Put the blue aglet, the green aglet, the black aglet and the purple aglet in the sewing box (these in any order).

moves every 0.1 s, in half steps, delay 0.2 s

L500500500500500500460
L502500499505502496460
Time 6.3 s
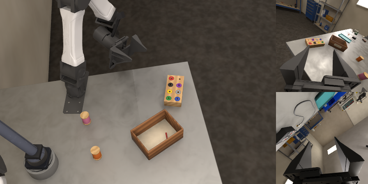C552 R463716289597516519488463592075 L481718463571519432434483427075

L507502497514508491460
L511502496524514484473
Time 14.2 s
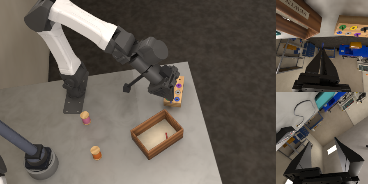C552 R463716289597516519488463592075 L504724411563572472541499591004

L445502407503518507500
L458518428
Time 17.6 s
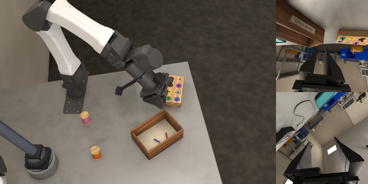C552 R463716289597516520488463592075 L501730420562575475538499592022

L512538543496496495500
L505534519
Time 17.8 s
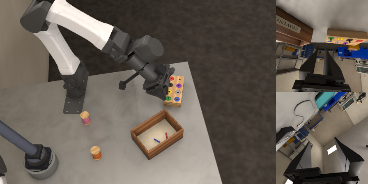C552 R463716289597516520488463592075 L503732427565572476535500593022

L503526507
hold
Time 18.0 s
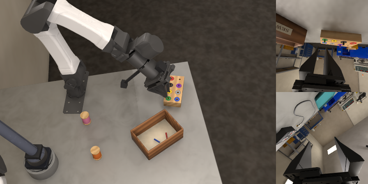C552 R463716289597516519488463592075 L504735429566571476534500594022

L499514503
hold
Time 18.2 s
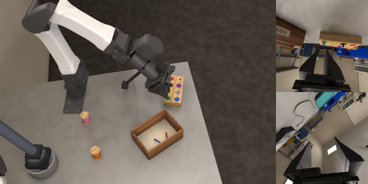C552 R463716289597516519488463592075 L504735429567570475534500594022

hold
L499518503
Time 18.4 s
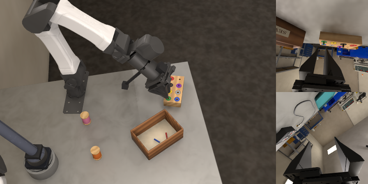C552 R463716289597516519488463592075 L504736430566571476534500594022

L501526502501500502500
L501530502
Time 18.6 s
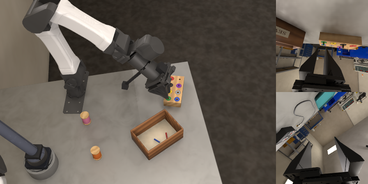C552 R463716289597516519488463592075 L504737430566571476534500594022

L503524501
hold
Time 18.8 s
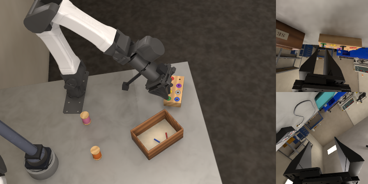C552 R463716289597516519488463592075 L504738430566571476534500594022

L501510502
hold
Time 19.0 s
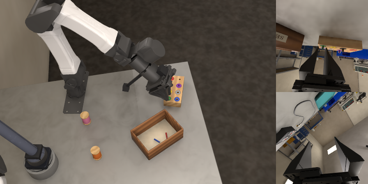C552 R463716289597516519488463592075 L505739430566571476534500594022

L499508503501500502478
hold
